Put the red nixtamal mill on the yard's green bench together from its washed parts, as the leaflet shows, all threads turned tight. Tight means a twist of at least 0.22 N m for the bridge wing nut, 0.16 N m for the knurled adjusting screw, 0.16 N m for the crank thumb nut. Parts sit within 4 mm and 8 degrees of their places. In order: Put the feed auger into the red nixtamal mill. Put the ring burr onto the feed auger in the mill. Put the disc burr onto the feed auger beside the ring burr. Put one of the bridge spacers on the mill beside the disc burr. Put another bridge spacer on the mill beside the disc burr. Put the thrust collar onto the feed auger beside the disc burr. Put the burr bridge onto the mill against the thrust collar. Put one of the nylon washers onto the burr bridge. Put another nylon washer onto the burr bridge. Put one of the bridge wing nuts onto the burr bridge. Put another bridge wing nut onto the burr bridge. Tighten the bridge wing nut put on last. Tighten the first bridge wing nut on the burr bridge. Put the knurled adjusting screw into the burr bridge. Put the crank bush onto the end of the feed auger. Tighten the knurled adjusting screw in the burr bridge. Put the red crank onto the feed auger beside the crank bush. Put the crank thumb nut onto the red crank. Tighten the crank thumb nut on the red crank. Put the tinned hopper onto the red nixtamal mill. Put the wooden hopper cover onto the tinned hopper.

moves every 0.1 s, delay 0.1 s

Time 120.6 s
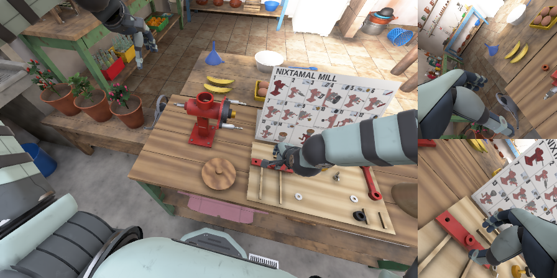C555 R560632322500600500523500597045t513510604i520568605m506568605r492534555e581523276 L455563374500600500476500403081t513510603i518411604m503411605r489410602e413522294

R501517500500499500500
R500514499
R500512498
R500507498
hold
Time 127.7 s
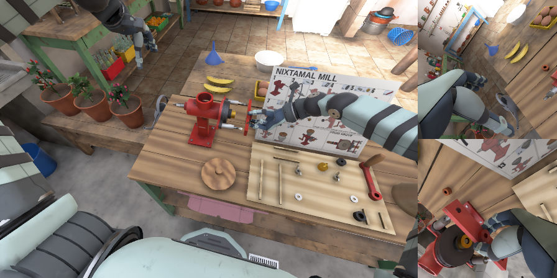C555 R535606353402503519502600497022t513524604i520559605m505559605r492536547e602554277 L455563374500600500476500403081t513510603i518411604m503411605r489410602e412522293

R499499499
R499498499
R497498499
R496499499
R495499499
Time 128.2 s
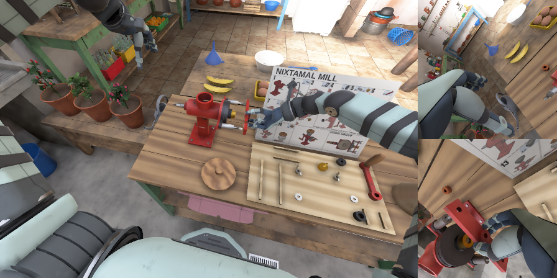C555 R533606353402503519502600497022t513524604i520559605m504559605r492536547e602554278 L455563374500600500476500403081t513510603i518411604m503411605r489410602e412522293

R495499500
hold
hold
hold
R501498498
R505498497
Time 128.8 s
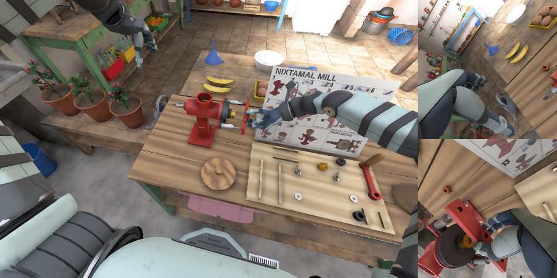C555 R533606353402503519502600497022t513524604i520559605m504559605r492536547e601554278 L455563374500600500476500403081t513510603i518411604m503411605r489410602e412522294

R505499497
hold
hold
R501498499
R500498499501501500500
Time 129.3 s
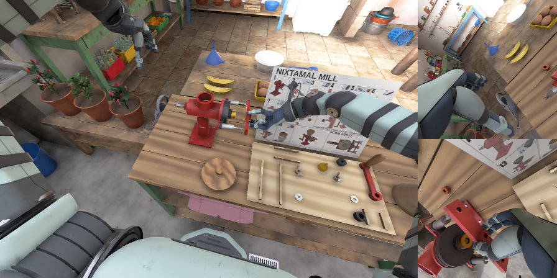C555 R535606353402503519502600497022t513524604i520559605m504559605r492536547e602554277 L455563374500600500476500403081t513510603i518411604m503411605r489410602e412522293

R500498499504502501500
R500498498506503501500
R500498498504503500500
hold
R499499499
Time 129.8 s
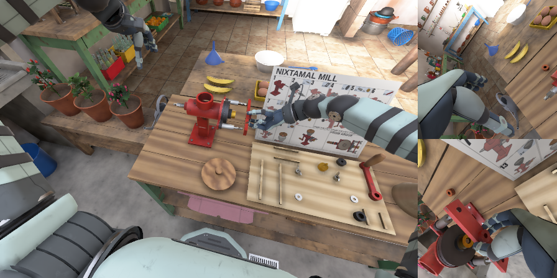C555 R535605353403501523502600503022t513524604i520559605m504559605r492536547e604555275 L455563374500600500476500403081t513510603i518411604m503411605r489410602e412522293

hold
R497499499
R496498499
R495498500
R495499500t502527489i498484495m500485494
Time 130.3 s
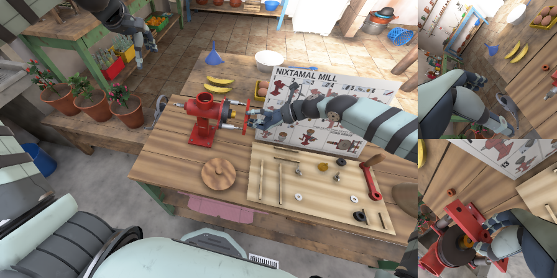C555 R533605353403501523502600503022t513524604i520559605m504559605r492536547e604555276 L455563374500600500476500403081t513510603i518411604m503411605r489410602e412522293

hold
hold
hold
R491499500
R484499502
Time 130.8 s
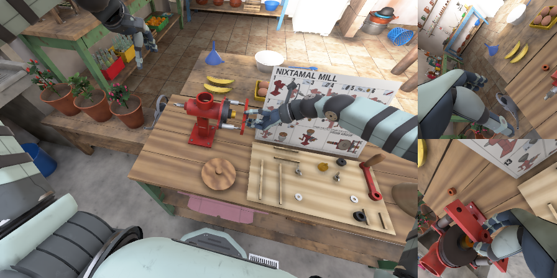C555 R532605353403501523502600503022t513524604i520559605m505559605r492536547e603555277 L455563374500600500476500403081t513510603i518411604m503411605r489410602e412522293

R484498503
R489499502t501520493i499488497m500489496
R495499500t500507498i500496499m500496499
Rt500499500i500501500m500501500
hold
